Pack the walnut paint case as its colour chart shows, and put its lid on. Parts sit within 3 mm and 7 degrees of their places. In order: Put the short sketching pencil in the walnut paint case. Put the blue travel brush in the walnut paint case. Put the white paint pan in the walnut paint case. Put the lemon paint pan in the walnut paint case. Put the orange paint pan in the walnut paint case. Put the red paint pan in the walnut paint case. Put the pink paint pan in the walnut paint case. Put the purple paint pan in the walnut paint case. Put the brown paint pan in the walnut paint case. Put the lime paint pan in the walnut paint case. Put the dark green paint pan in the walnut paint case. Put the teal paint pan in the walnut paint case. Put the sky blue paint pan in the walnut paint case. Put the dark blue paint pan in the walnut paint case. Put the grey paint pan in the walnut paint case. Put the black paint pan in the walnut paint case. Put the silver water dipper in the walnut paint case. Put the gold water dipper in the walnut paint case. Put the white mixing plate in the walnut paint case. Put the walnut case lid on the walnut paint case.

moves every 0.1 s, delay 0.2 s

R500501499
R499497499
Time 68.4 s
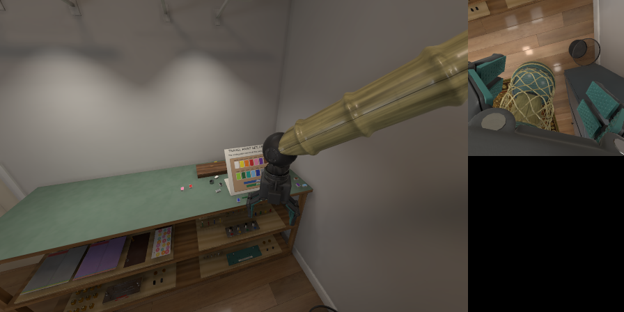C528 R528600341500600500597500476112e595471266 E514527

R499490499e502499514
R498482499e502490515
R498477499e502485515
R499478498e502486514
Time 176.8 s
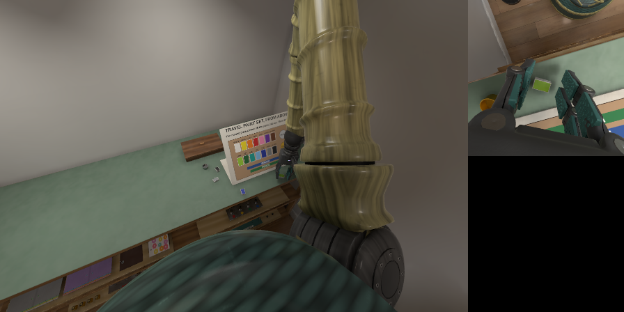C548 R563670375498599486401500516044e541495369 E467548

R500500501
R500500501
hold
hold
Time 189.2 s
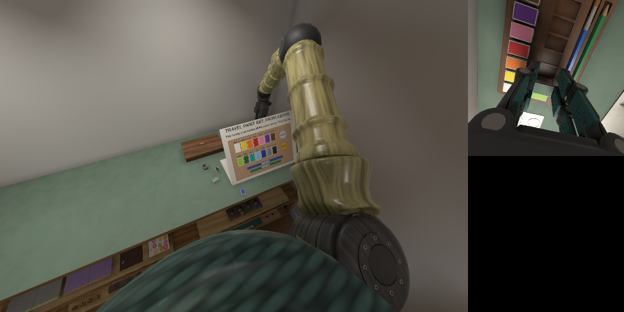C548 R544667482500600500540500408029e548533389 E467548

R499506500
R499506500
R499504500
R500503499
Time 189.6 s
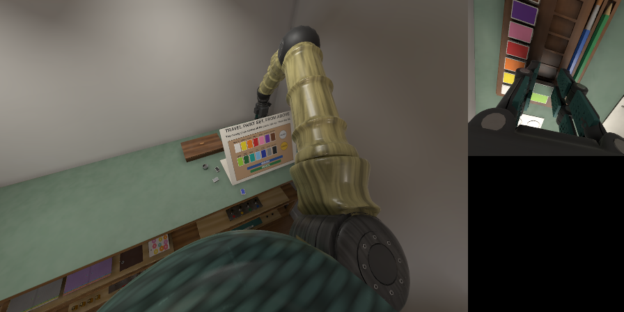C548 R544670482500600500540500408029e547535389 E467548

R500503499
R500502499
R500502499
hold
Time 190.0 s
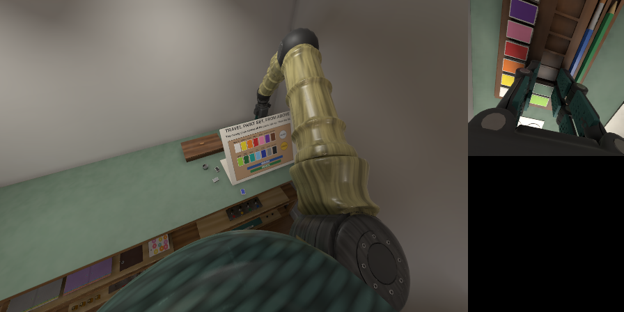C548 R544671482500600500540500408029e547536390 E467548

hold
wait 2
R499499500500500500510
R499499500500500500506
hold
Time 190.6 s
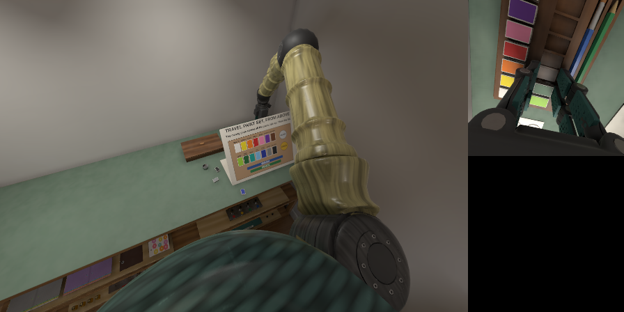C548 R544672482500600500540500408030e547536390 E467548

hold
R500496499
R500491499
R507485496501504499500
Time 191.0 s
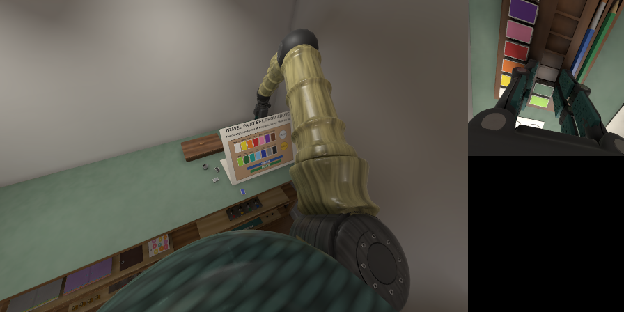C548 R544671482500600500540500408035e547536390 E467548

R519481491501510498497
R531482486501519496500
R540488482501528494500
R542493481500533493500
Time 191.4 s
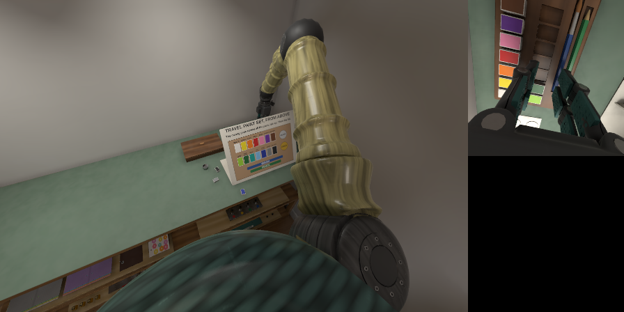C548 R552665479503600501525500403032e548528387 E467548

R540496481500534493500
R537497481499534493500e486498499
R534498479498535493500e486502500
R532498479497535493500e485506502
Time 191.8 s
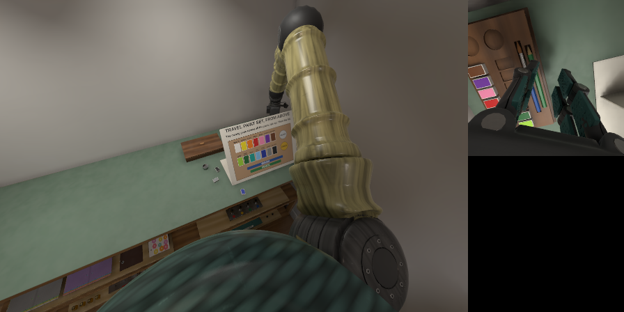C548 R570663471512599497476500403032e543524385 E467548

R531500479496535493500e487510504
R529502477495535494500
R525502472495535495500
R520501467494534495500
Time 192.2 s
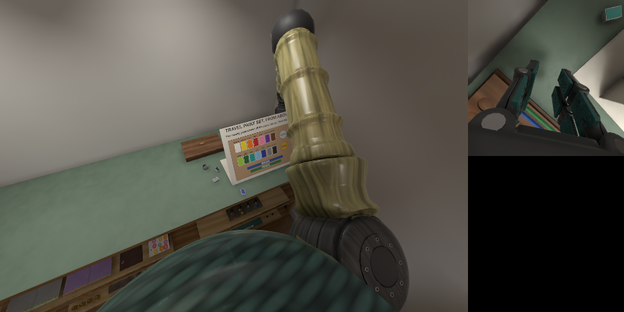C548 R583663462516598485430500428032e539527387 E467548

R517499463494534496500
R516500459493535497500
R515502457493534498500
R514505456493531499500
